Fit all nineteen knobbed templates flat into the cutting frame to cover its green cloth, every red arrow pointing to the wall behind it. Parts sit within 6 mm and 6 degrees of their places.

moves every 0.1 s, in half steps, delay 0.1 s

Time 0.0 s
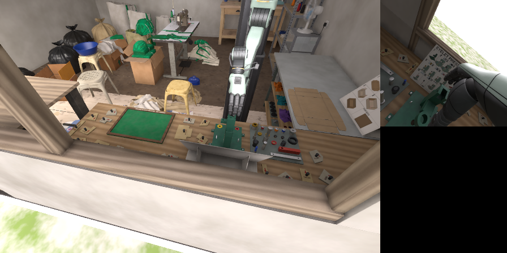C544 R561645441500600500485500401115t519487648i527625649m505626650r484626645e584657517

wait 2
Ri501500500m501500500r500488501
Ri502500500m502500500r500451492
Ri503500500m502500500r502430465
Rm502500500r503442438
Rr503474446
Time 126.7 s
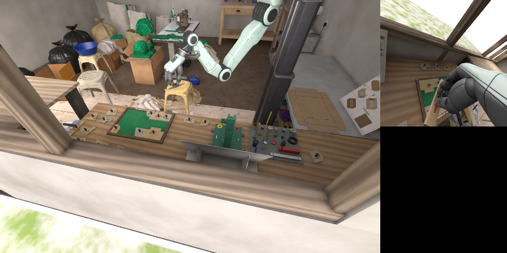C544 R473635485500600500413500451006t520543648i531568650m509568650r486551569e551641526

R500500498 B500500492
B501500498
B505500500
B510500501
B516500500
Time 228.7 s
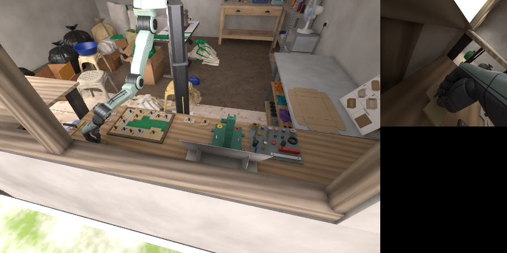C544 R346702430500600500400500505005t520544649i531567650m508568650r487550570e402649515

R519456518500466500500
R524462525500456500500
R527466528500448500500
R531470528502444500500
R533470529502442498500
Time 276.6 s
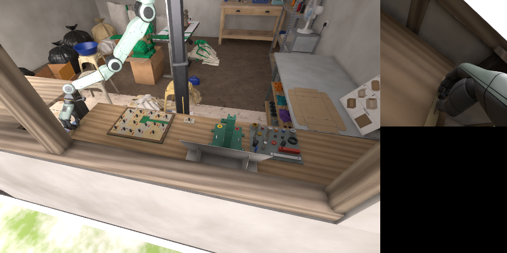C544 R287712475500600500472500404019t519537649i531575650m508575650r486549580e361631548

Rt500505500i500496500m500495500
Rt500504500i500495500m500495500
Rt500504500i500495500m500495500
Rt500500499i500501500m500495500
Rt500499500m500498500
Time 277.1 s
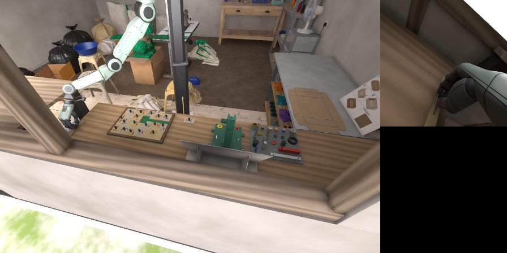C544 R287712474500600500472500404007t519542649i531569650m508567650r486549580e360631548

Rt501505499i499496499m500499499r500500499
Rm500499499r500500497
Rm500499499r500500496
Rt500505499
Rr500500497
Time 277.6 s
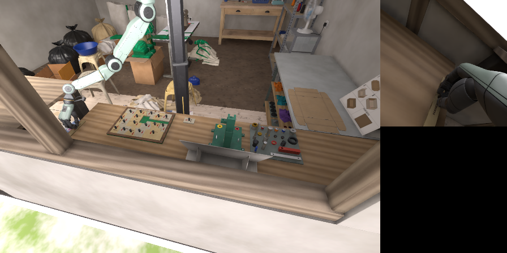C544 R287712474500600500472500404006t519542649i531569650m508566650r486549576e360631548

Rr500501497
hold
R500498500
R500480500
R500458498
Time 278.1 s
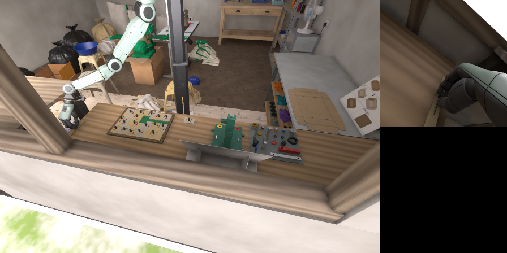C544 R287712475500600501472501404006t519543649i531569651m508566650r486550573e361631548

R505442497500502500500
R511442496500504500500
R533456488500512500500t501505498r500501498
R553470479500522500500t501507498i499494498m500497499
R577482470500530500500r500501498
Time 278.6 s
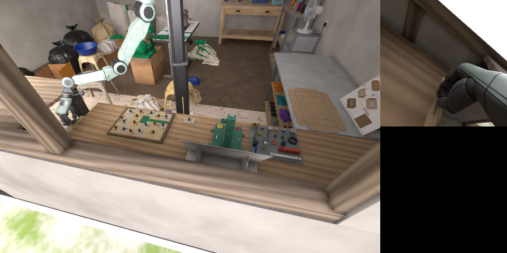C544 R292698473499600500466500406006t519543649i531569651m508566650r486550572e367638550

R596486463500536498500r500500498
R605490461500540498500m500499499
R607490459500540500500r500500499
R607492459500540500500
R603492460500538500500
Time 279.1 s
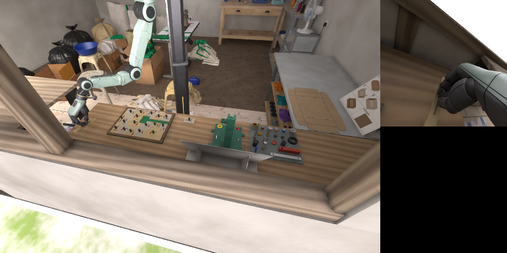C544 R319694462500600500435499424005t519543649i531569650m508565649r486551569e390650552

R592492462502534500500
R573494471502526498500
R548498481500518498500
R522500492
hold
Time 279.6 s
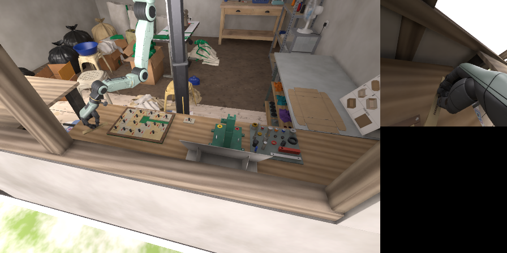C544 R338693455499600500417499444005t519543649i531569650m508565649r486551569e402653549

R500500500m500499500
Rt501505499i499495499r500500501
B498500500
Rr500499502 B492500498
Rt502505499i499495498 B481500496
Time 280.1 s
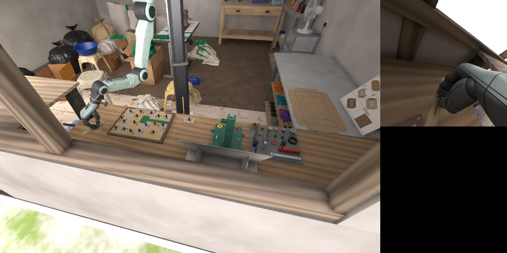C544 R339693455500600500417500444005t519543649i531569651m508565649r486551570e403653549

B470500494
B461500491
B453501489
B448501488
B445501489
